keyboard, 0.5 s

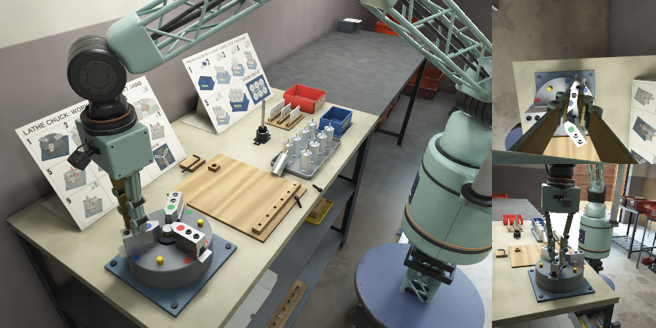R -235 543 545, 0 100 0, -72 0 70, 18. Base. Camera 701, 0 58 81, 100 -1 0

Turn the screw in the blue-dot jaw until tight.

> q44
